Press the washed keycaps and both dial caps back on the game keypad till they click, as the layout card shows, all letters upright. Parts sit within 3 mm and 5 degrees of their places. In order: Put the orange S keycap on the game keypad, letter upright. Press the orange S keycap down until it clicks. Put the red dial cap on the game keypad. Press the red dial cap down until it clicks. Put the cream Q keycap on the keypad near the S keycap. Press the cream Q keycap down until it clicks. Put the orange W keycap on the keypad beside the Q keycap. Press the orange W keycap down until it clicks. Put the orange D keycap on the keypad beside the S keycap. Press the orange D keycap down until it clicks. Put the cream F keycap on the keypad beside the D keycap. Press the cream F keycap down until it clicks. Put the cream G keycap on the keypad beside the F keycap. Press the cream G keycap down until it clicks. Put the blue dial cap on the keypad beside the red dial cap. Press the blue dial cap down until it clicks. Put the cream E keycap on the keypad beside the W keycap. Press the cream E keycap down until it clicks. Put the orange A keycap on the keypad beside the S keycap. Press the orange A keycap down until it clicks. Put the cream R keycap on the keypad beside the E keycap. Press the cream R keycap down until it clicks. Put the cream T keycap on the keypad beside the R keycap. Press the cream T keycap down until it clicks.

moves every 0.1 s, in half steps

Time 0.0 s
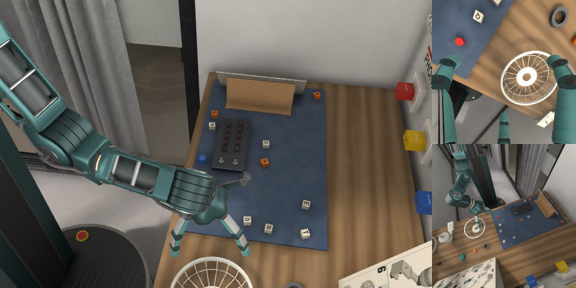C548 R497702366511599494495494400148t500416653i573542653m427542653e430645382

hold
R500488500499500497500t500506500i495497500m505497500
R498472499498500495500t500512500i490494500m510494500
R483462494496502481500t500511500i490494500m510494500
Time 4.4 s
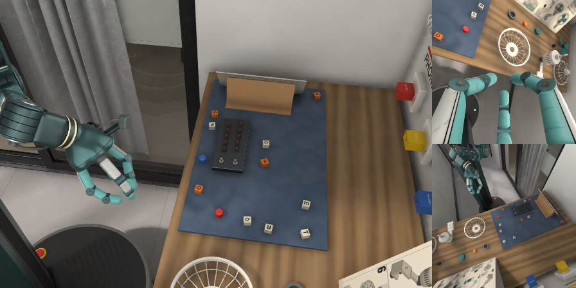C548 R455679379555577467468483407028t500477652i519511652m481511652e381655431

B500500576
B500500571
B500500566
B500500561
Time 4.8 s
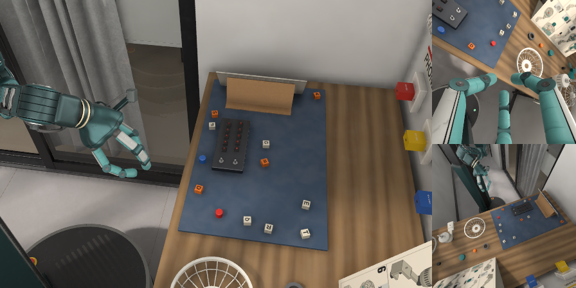C548 R459679397561577479488483402028t500477652i519511652m481511652e375655432

R501500498 B500500556
B500500549
B500500541
B500500533
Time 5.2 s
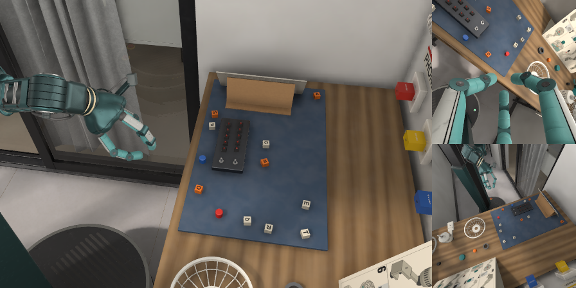C548 R459679409563577488502483401028t500477652i519511652m481511652e372655432

B500500525
B500500517
R501500498500502500500 B500500508
B504500499
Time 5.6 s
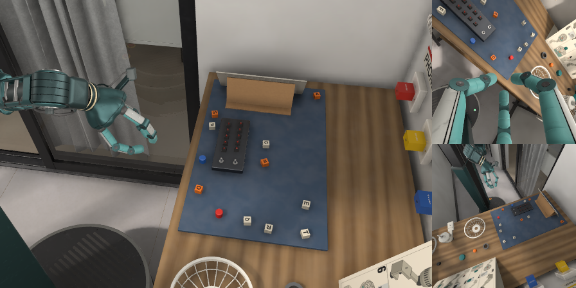C548 R459679412564577490505483402028t500477652i519511652m481511652e370655432

B514500488
B527499475
B540499463
R508502507 B551498455
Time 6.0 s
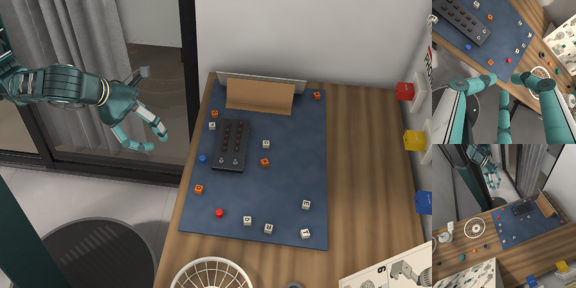C548 R467678415563576486497483401028t500477652i519511652m481511652e379655440

B558497449
B562497446
R501500498 B562497447
B559497449
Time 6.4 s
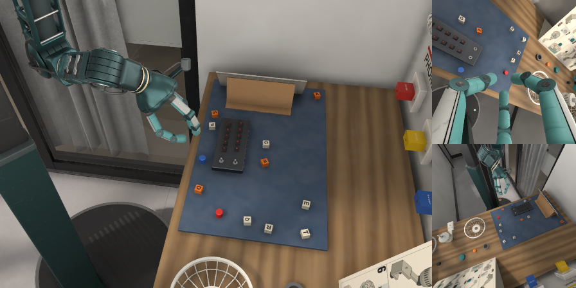C548 R486678419559577475481483403028t500477652i519511652m481511652e401655458

B552498454
B543498463
B532499472
B519499484
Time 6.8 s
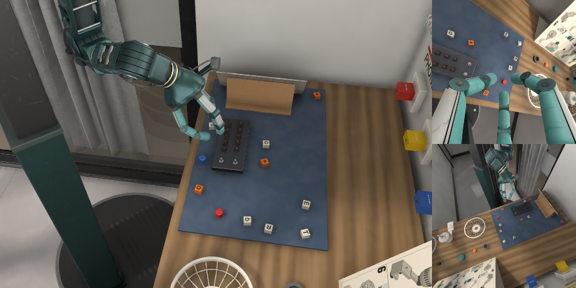C548 R498679421556577469471483406028t500477652i519511652m481511652e420655469

R494498498
hold
hold
hold
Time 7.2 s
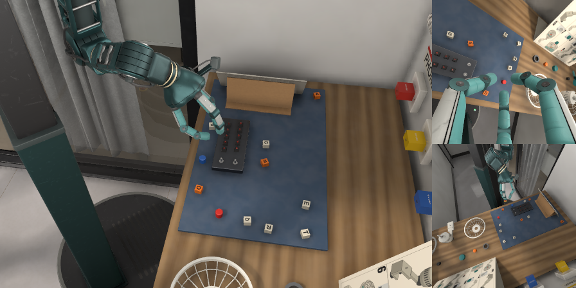C548 R497678420557576469471483406028t500477652i519511652m481511652e421655469

hold
hold
hold
hold
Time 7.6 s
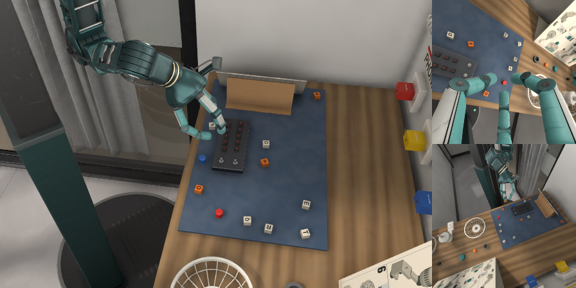C548 R498679421556577469471483406028t500477652i519511652m481511652e421655470

hold
hold
R505490508498496499500
R511482521496490500500
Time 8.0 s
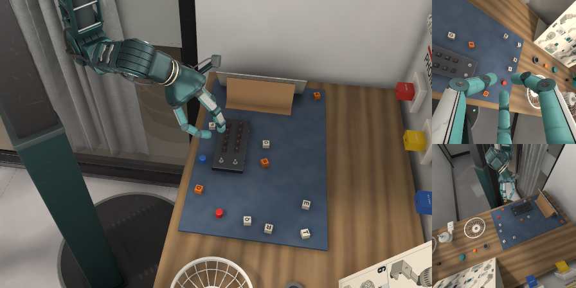C548 R499677422557576469473482405028t500477652i519511652m481511652e421655469

R524482548494476500500
R538486575492460499500
R545492590492450499500
R549496596494448498500
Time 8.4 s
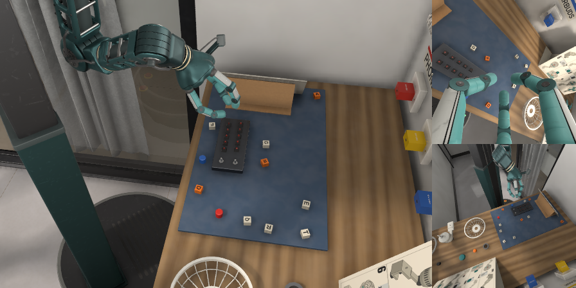C548 R507675438564575483502476403028t500477652i519511652m481511652e420656465

R554500600496448500500
R555500603494450500500
R553500602494452500500
R552500599493456502500
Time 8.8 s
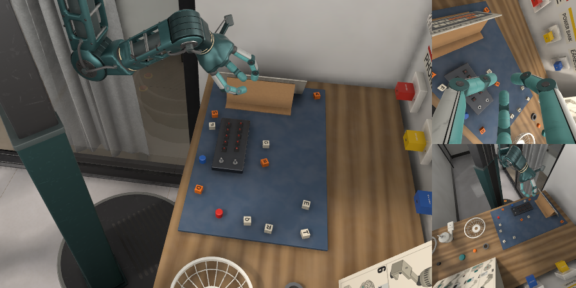C548 R519675461567574503535471411028t500477652i519511652m481511652e428657458

R549502594495460502500
R544502586495464502500
R534504562495474502500
R520504538495486502500
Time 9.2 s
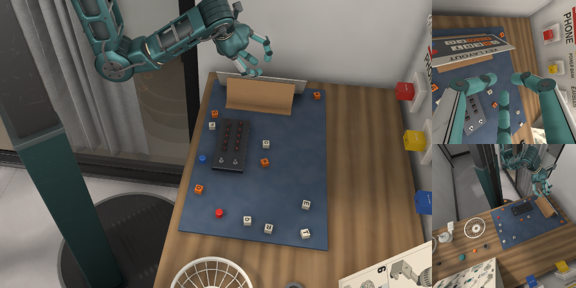C548 R527675477563576514555468422028t500477652i519511652m481511652e441656456

R507504516
R500500504
hold
hold
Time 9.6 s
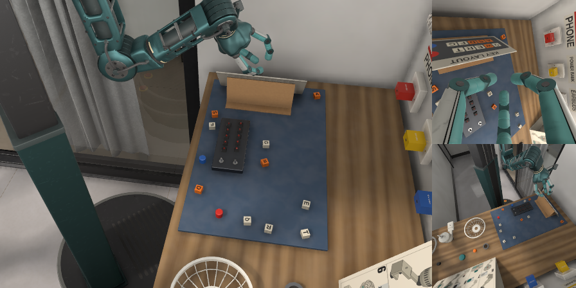C548 R528676478563576514556468423028t500477652i519511652m481511652e442656456

R495516502494492500500
R489536502484480498500
R488560482466462493500
R491576458447444488500
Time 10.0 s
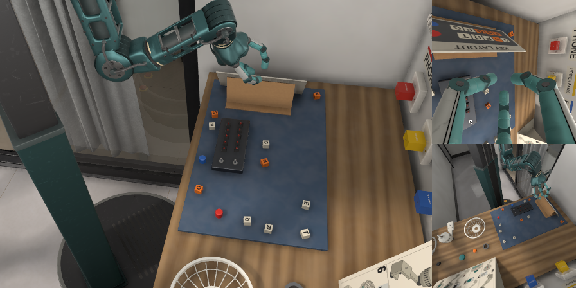C548 R526683477563577513565457438028t500477652i519511652m481511652e440656457

R494576444434434487500
R494568444427430489500
R488558454424426490500
R477548470426422493500
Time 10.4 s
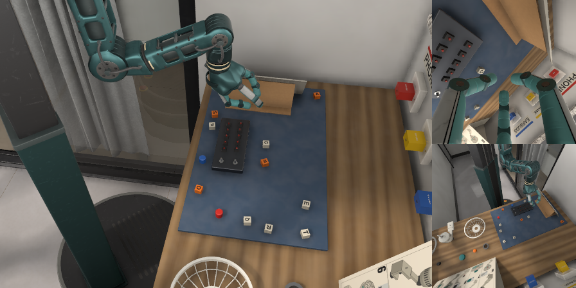C548 R523699465564577506575436515028t500477652i519511652m481511652e436657457

R466540489431418497500
R456534509437416503500
R449528527442414516500
R444524540448414529500
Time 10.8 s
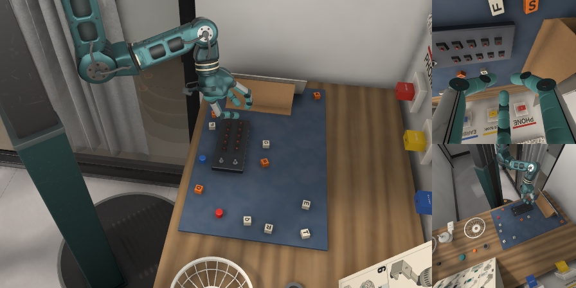C548 R513707468553584508547463580028t500477652i519511652m481511652e429657455

R443522553456416541500
R443522559463418550500
R447530561470426557500
R453538555475436555500
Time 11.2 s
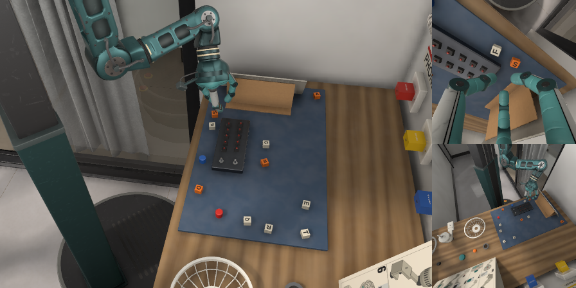C548 R500713480513599504500496600028t500477652i519511652m481511652e435657458

R472538534484460537500
R489536511493486519500
R497522501
hold
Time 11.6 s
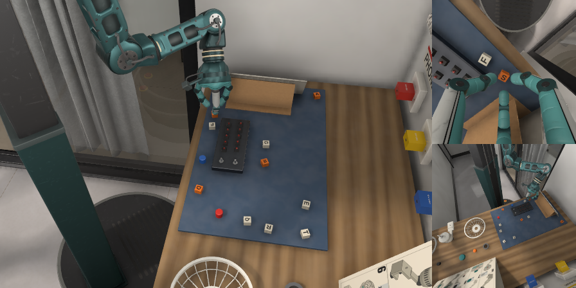C548 R497719483500600500488500599028t500477652i519511652m481511652e441656463

hold
R502514501
R501526503
R501528503
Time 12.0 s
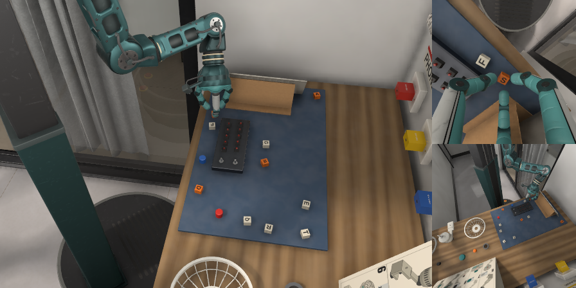C548 R497723483500600500488500599028t500477652i519511652m481511652e441656463

R502522501
R500516500500502500500
R500510500t500503500i498499500m502499500
Rt500505500i496498500m504498500
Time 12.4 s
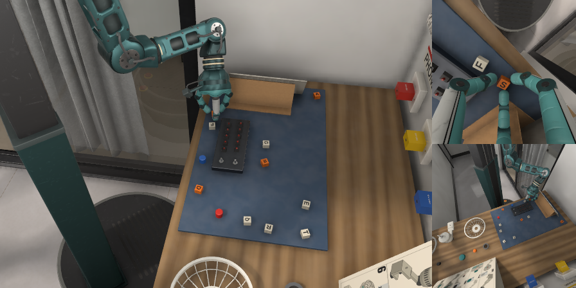C548 R497726483500600500489500599026t500479652i519511652m481511652e442656464

Rt500505500
R500500500t500505500i496497500m504497500
Rt500505500i496497500m504497500
Rt500501499i498499499m502499499
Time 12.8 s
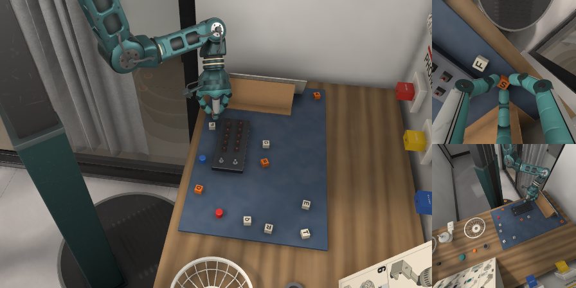C548 R498726483500600500489500599019t500483653i516509653m484509653e442656464

Rt500504498i494496497m506497497
Rt500506497i491495495m509495495
Rt500506497
hold
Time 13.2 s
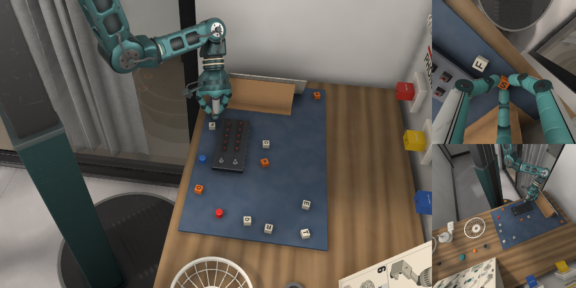C548 R497726483500600500489500599017t500484652i515509652m485509652e442656464

hold
R500484500501500496500
R501466496505506491500
R505460476511530476500
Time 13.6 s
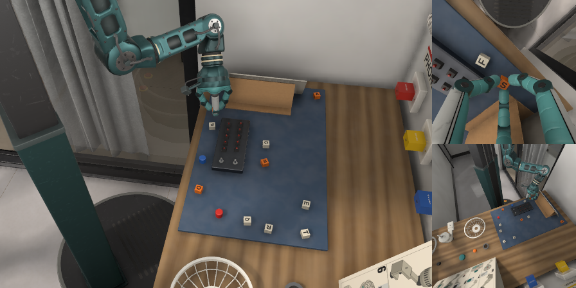C548 R498721483505600503493498600017t500484652i515509652m485509652e440656462

R509464454519556462500
R511472444527574459500
R515478444530584460500
R516484446533588464500
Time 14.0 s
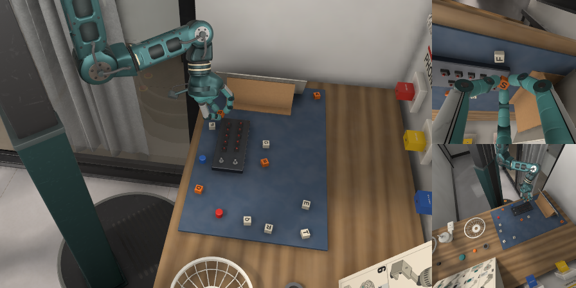C548 R501716473535593509537477590017t500484652i515509652m485509652e428657455

R516490453538588469500
R517494462542586480500
R516494470546586488500
R512496479548586497500
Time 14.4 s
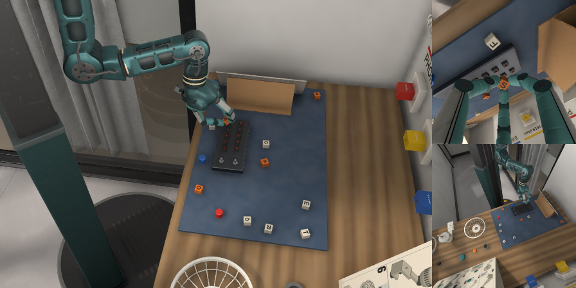C548 R505713463556583505578445531017t500484652i515509652m485509652e422656455

R509498488552584503500
R507498498556582504500
R504496506558582505500
R502496511557580507500
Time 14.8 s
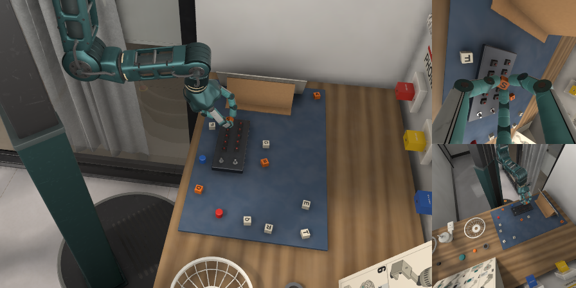C548 R507713463556583505576451458017t500484652i515509652m485509652e422656457

R501496513556580511500
R500498511550582519500
R502498505545582532500
R504500500535580542500
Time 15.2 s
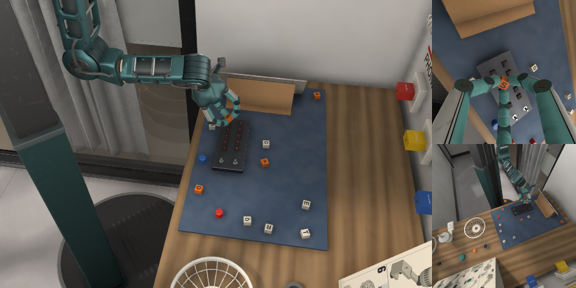C548 R507712465543590504539486409017t500484652i515509652m485509652e423656458

R507504494526580549500
R505510491516574553500
R506512490510564553500
R505516491503542542500
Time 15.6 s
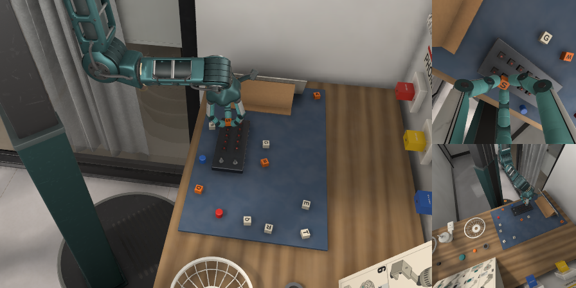C548 R507715463508600501491502400017t500484652i515509652m485509652e434657456

R502520494499520525500t500504498i491496495m509496495
R499514497498508512500
Ri491496496m509496496
Ri491496496m509496496
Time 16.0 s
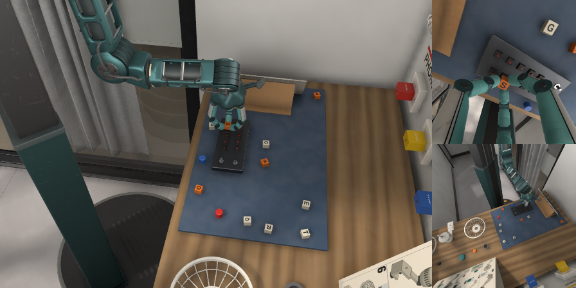C548 R507717462500600500485500401017t500484652i515509652m485509652e439657455

Ri491496496m509496496
Ri491496496m509496496
R502506501i491496496m509496496
R502512501i491496496m509496496
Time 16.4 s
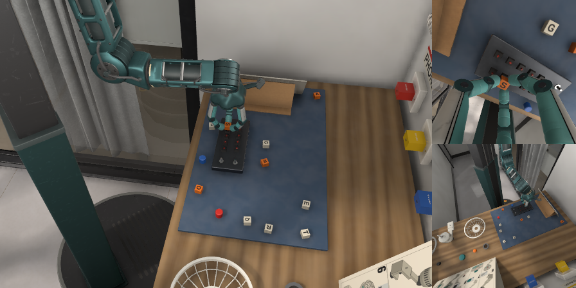C548 R507718462500600500485500401018t500484652i515509652m485509652e439657455

R500512500i491496496m509496496
R500512500i491496496m509496496
R500510500i491496496m509496496
Ri491496496m509496496
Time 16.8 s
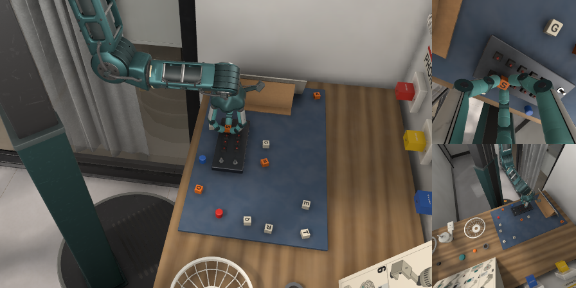C548 R507720462500600500485500401018t500484652i515509652m485509652e439657455

R500502500i491496496m509496496
Ri491496496m509496496
Rt500504499i491497496m509496496
Ri491497496m509496496
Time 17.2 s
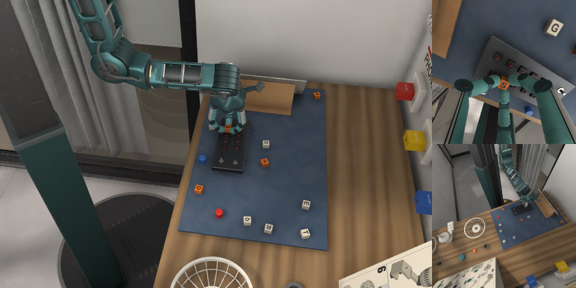C548 R507720462500600500485500401018t500484652i515509652m485509652e439657455

Rt500503499i493497497m507497497
R500500500t500501499i498499499m502499499
Rt500500499i501500500m499500500
Rt500499500i501501500m499501500
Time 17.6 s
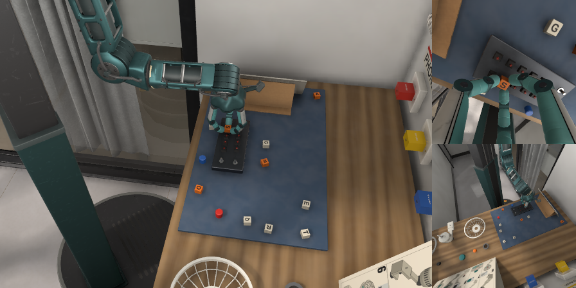C548 R507720462500600500485500401019t500483652i516509652m484509652e439657455

Rt500498500i502501500m498501500
Rt500497500i502501500m498501500
Rt500497500i502501500m498501500
hold
Rt500498500
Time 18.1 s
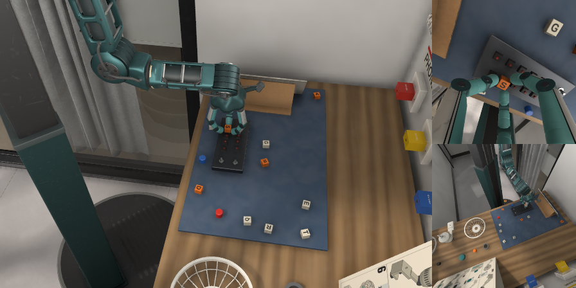C548 R507720462500600500485500401025t500480652i518511652m481511652e439657455

R500496500t500498500
R500490500
R499484502
R499482502t500499501i501501500m499500500
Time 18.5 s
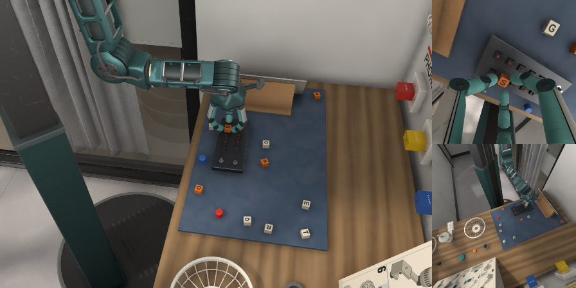C548 R507718462500600500485500401026t500479652i519511652m481511652e439657455

R499488502500498500500
Rt500499501
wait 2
Rt500505500i496498500m504498500
hold
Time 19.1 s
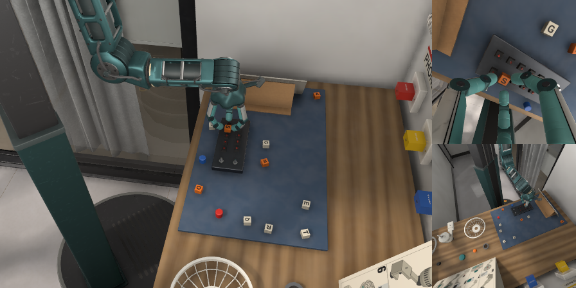C548 R507717463500600500486500401027t500478653i519511652m481511652e439657455

Rt500505500i496498500m504498500
Rt500505500i496497500m504498500
Rt500505500i496498500m504498500
Rt500505500i496497500m504498500
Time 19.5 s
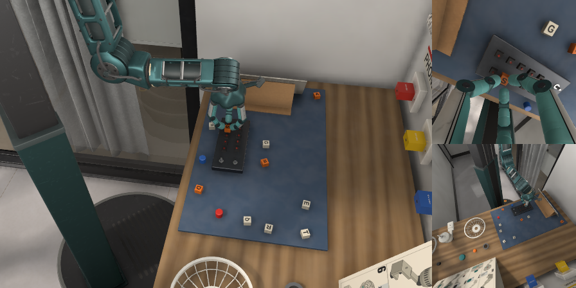C548 R507717463500600500486500401015t500485653i514508653m486508652e439657455

Rt500505500i495497500m504497500
Rt500505500m504497500
Rt500505500i495497500m504497500
Rt500505500i495497500m505497500
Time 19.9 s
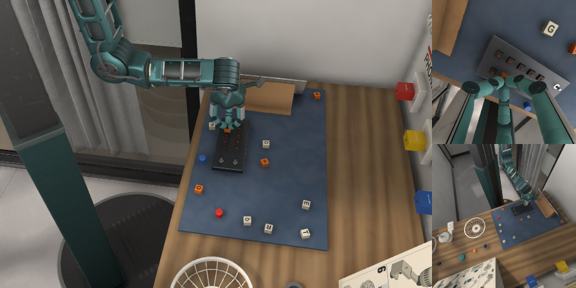C548 R507717463500600500486500401005t500491653i510506653m490506653e439657455

Rt500504500i495497500m505497500
Rt500502499i498499499m502499499
R500502500t500506497i493496496m506497496
R500504500t500507497m506496496
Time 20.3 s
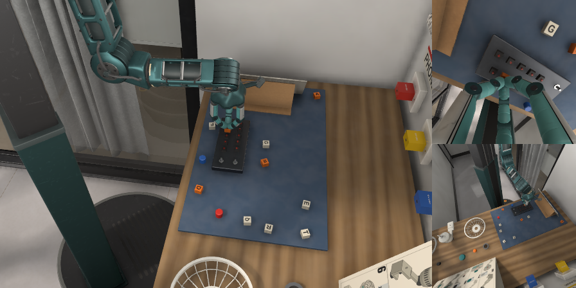C548 R507717463500600500486500401000t500493653i507504653m493504653e439657455

R498510499
R496516499t500511495i488493493m512493494
R494520500t500521487i475485481m525486482
R494524500t500530478i465480467m535480467
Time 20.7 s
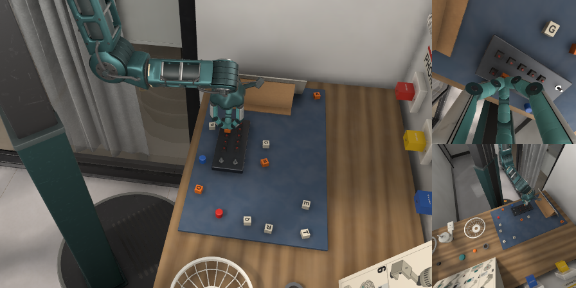C548 R507718463501600500486500401000t500494653i506504653m494504653e439656455

R492526499t500531477i464479465m535480466
R493526497i465480466
Rt500530478
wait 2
R497508497
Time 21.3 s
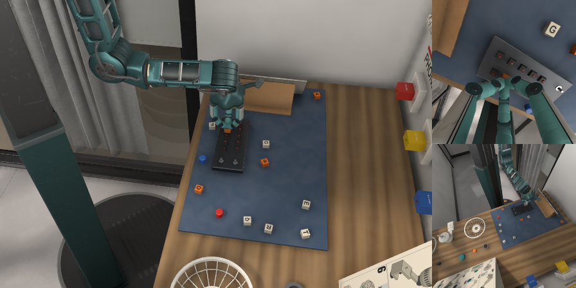C548 R507718463502600501486501401000t500495652i506503652m494503652e439657455

R500492496498498499500t500529479i466480468m534481468
R498478482498486471500t500519486i475486479m524486479
R491468467496474443500t500499496i496498494m504498494
R484474453487462433500t500485500i512507500m488507500
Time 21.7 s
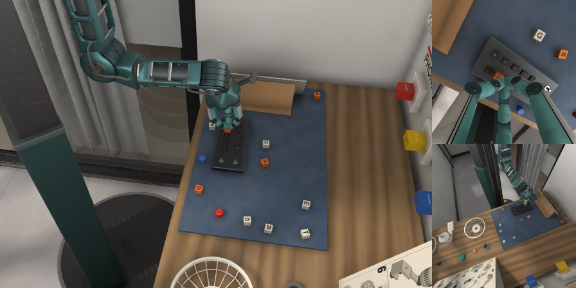C548 R507714459521598500496501400000t500493652i506503652m494503651e429657457

R486484443475454437500t500484501i514508501m486508501
R489494427455444450500
R494498416438440465500
R495500406429436490500
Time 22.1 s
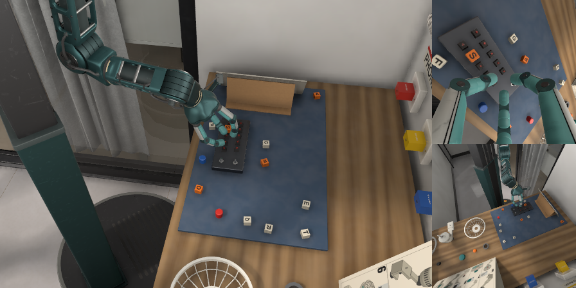C548 R505711444558581490529468410028t500478653i519511652m481511652e418656463

R494502399423434511500
R493500395422434524500
R493498395424432531500
R496500398434432543500
